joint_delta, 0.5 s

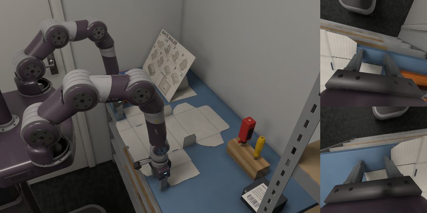R joints 10 52 33 88 2 7 -12, 415 -247 17, 1 0 -100, -1 100 0, 59. L joints 9 51 33 89 2 7 -11, 411 243 19, 0 0 -100, 0 100 0, 60. Torso joints 863. Base. Camera 105 -848 956, 36 69 -63, 89 -45 1

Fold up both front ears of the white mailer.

R496515500488491498513499 L497519498486485504518500 B500500500
